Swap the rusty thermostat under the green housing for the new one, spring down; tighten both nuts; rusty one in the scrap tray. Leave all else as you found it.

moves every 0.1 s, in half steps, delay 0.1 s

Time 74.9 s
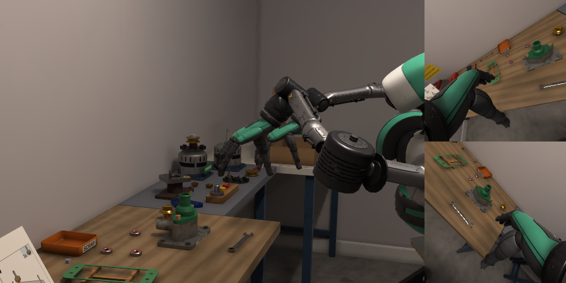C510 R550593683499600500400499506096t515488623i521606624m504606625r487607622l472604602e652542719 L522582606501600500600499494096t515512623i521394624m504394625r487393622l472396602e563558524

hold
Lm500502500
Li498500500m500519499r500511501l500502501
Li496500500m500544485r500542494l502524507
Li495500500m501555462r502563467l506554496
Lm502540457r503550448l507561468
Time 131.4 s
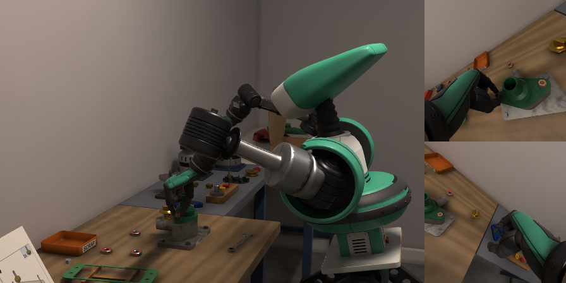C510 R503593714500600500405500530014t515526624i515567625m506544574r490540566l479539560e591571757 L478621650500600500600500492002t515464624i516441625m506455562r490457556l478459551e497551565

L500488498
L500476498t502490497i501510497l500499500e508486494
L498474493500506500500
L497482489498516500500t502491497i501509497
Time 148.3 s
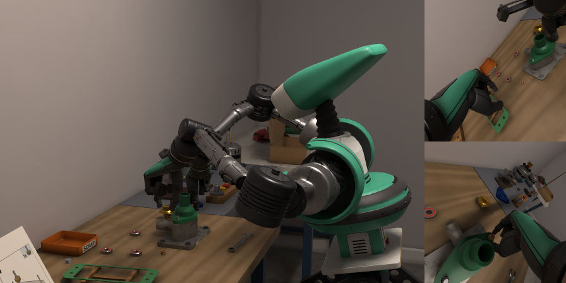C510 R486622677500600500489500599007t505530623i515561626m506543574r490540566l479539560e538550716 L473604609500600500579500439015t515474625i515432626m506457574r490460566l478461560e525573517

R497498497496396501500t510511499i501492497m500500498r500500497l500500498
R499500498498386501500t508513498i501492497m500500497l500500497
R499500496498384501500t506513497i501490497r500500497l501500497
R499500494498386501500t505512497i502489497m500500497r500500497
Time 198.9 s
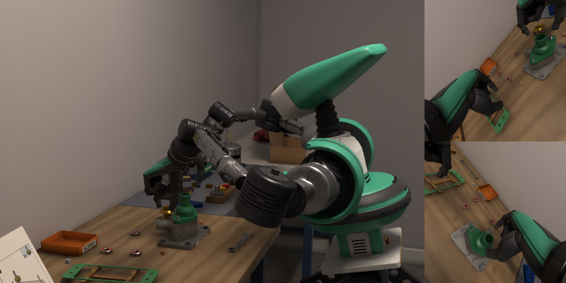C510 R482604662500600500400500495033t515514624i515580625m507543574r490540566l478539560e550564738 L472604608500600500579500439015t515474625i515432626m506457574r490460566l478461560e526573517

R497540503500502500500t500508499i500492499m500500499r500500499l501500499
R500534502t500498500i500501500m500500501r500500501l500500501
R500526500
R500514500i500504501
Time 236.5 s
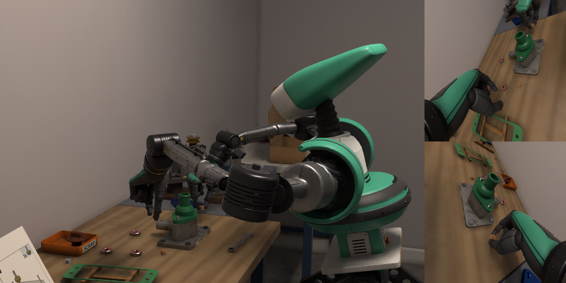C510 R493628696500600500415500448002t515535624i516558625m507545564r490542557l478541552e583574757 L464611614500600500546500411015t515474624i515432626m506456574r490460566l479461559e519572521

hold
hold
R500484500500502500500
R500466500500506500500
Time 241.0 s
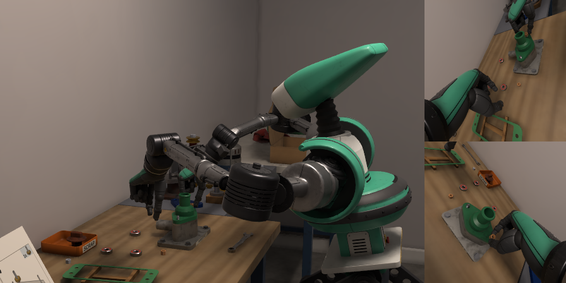C510 R485621677501600500400501500001t515536624i517559625m507545563r490543556l478542551e561565747 L464611614500600500546500411015t515474624i515432626m506456574r490460566l479461559e519572521

R500502502502610499500t500507498e422474430
R501502502503610497500t500509497
R501502502503612497500t501510497e432470416
R501504502503610497500t501511497i501492497e447448403
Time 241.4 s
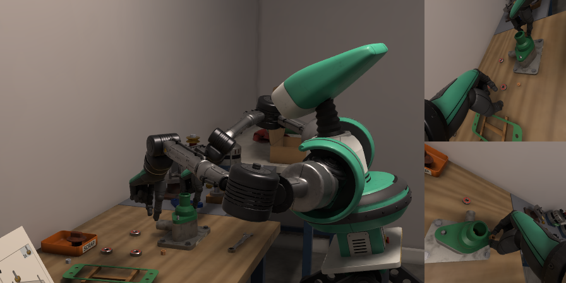C510 R485621677500600499431501572002t515534625i517557625m507545563r490543556l478542551e546561733 L464611614500600500546500411015t515474624i515432626m506456574r490460566l479461559e519572522

R501502502503592497500t501505499i500496499e468438412
R500500502502562499500t501500500i500501500e484456439
R500498502500504500500t501500500i500502500
R500500502498442500500t501499500i500502500
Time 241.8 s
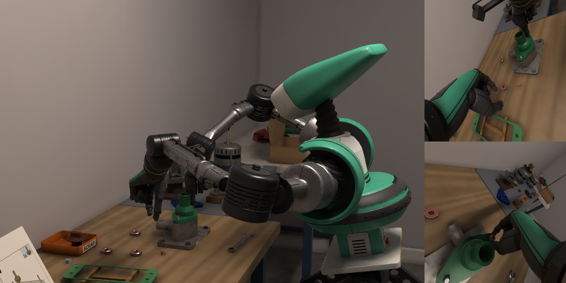C510 R485621677500600500488500599004t514532625i516557625m507545563r490543556l478542551e539550717 L464611614500600500546500411015t515474624i515432626m506456574r490460566l479461559e519572521

R502498500498404500500t501499499i500503500
R502498500498390501500t500499499
R500498498498388501500
R501498496500388502500
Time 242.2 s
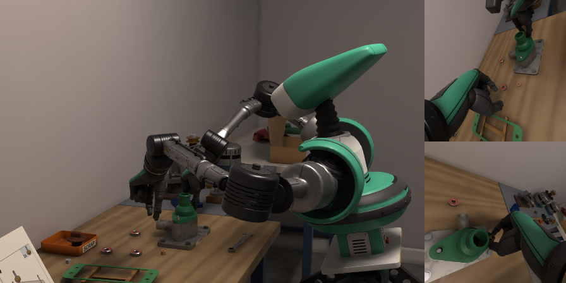C510 R485621677501600500436501577008t516530624i517560625m507545563r490543556l478542551e546549727 L464611614500600500546500411015t515474624i515432626m506456574r490460566l479461559e519572522

R501498496500388502500i500501500m500499503r500499502l500499502
R502498499498388501500i499502500m500499506r500499504l500499503e570534566
R500498498497394503500r500499503
R500496500497402503500m500500504r500497504l501498503
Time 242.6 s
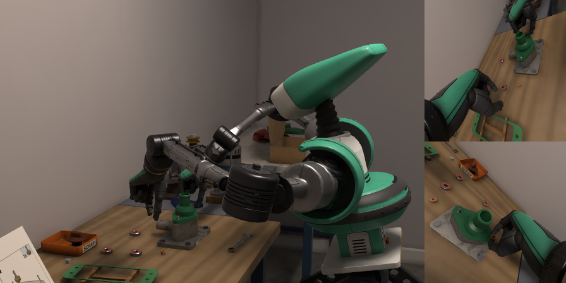C510 R485622677502600501400501508008t515530624i516562625m507544566r490542558l478541553e560555742 L464611614500600500546500411015t515474624i515432626m506456574r490460566l479461559e519572521

R498496500497414503500t500503500i500499500m499500507r500498507l501499506
R498496500497436503500t499504500i499502500m499500506
R498498500498466501500
R500500500498516500500t500502500m500500501e501486496
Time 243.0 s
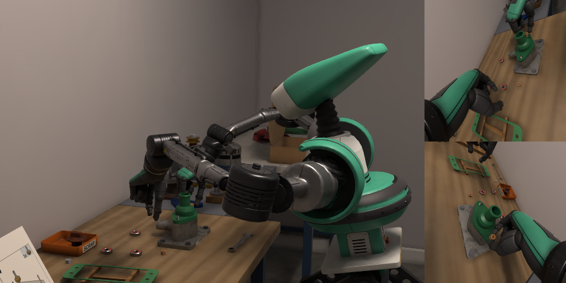C510 R485621677500600501414501449006t515532624i516563625m506543573r490540565l478539558e566561748 L464611614500600500546500411015t515474624i515432626m506456574r490460566l479461559e519572521

R502502500499560498500t501502499i501496499m500500499r500501500e494478490
R502500499500586498500t501507498i501491498m500500497r500500497l501500498e477486484
R500502500502598499500t501510497i501488497r500500497
R498500500502604499500i501490497m500500497r500500497l501500497
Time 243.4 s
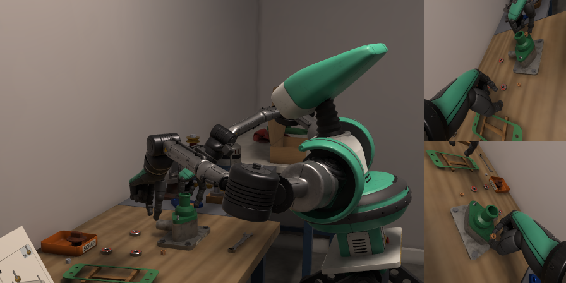C510 R486622677501600500402501479003t515535623i516562624m506544573r490540565l479540559e564559747 L464611614500600500546500411015t515474624i515432626m506456574r490460566l479461559e519572521

R500500500502608499500t501510497m500500497r500500497e431468438
R500500502504610499500t502510497i501492498m500500497r500500497l500500498
R500500502504612499500m500500497r500500497l500500498e429470419
R500500502502612499500i501493498m500500497r500500497l500500498e434476414
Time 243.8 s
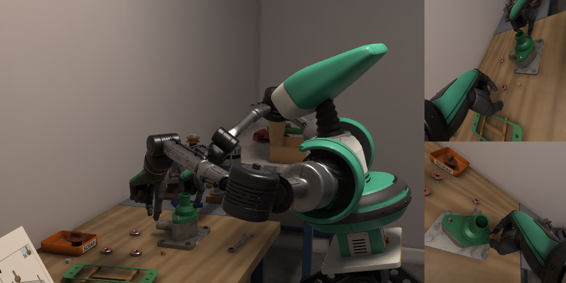C510 R485622677501600499415501553001t514535623i516559624m506544569r490540561l479540556e551554735 L464611614500600500546500411015t515474624i515432626m506456574r490460566l479461559e519572521

R499500504502612499500t503511496i501494498m500500497r500501497l500501498
R497500503502598499500t502507498i500497499m500500499r500500499l500500499e452504435
R498500501502568499500t501501500i500501500m500500502r500500501l500500501e471492448
R500500502502518499500t501500500i500502500m500500502e496480474
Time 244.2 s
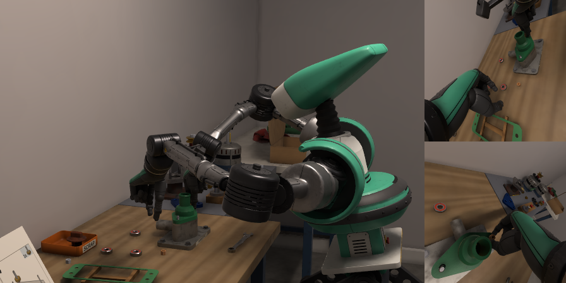C510 R485622677500600499476501597002t513534624i516557624m506544566r490540558l478540553e540551720 L464611613500600500546500411015t515474624i515432626m506456574r490460566l479461559e519572521

R500498502500456500500
R500498502498410500500r500500501
R501498502498392500500i500499500
R502498500500390502500
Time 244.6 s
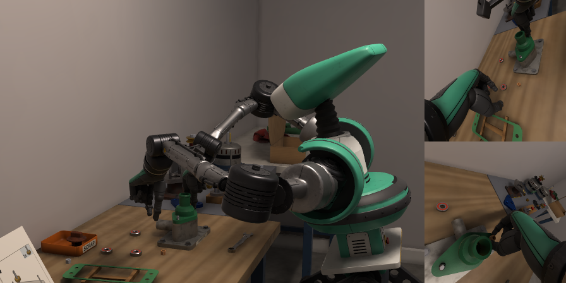C510 R485622677500600499456501590005t513532624i516559624m506544568r490540560l478540555e543548722 L464611614500600500546500411015t515474624i515432626m506456574r490460566l479461559e519573521

R502498499499390504500t500503499
R500500498498388501500t500503499
R500500498498388501500
R500498498497394503500e563536556
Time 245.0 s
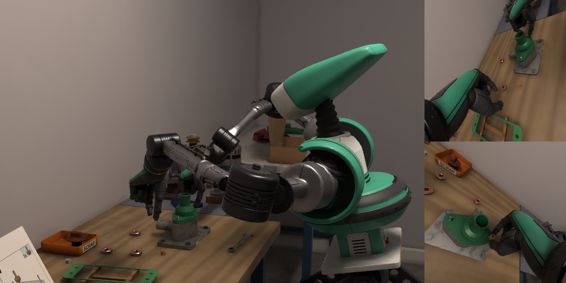C510 R485622677501600500405501531003t514533624i516560624m506544568r490540560l478540555e556552738 L464611614500600500546500411015t515474624i515432626m506456574r490460566l479461559e519573521

R500496498497402503500i500498500
R500496498498412501500t501499501i499502501m500500506r500500506l501499505
R498498500498432501500t502504499i500497499m500500505r500500505l501499504
R498500500498458501500t502509497i501492497m500500501r500501500l501500500
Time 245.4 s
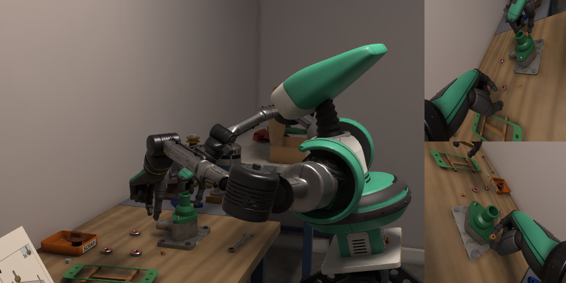C510 R485621677501600501408501461004t514533624i516561625m506544569r490540562l479540556e566559747 L464611614500600500546500411015t515474624i515432626m506456574r490460566l479461559e519572521

R500500500500506502500t502511496i502490496m500500497r500500497
R502500500500554500500t501511497i501491497r500500497
R502502500500582498500m500500497r500500497l500500498e483480486
R502502500500594498500m500500497l500500498
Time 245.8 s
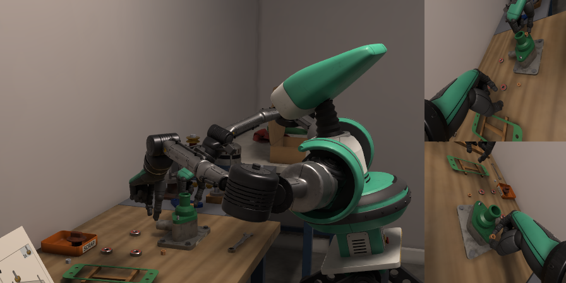C510 R485622677500600500408500461002t515535623i516560624m507544570r491540562l479539556e566560748 L464611614500600500546500411015t515474624i515432626m506456574r490460566l479461559e519572521

R500502502502602499500m500500497r500500497l500500498
R500502502502608499500m500500497r500501497l500501498
R500502502503612497500
R500502502503612497500m500500497l500501498e425474418
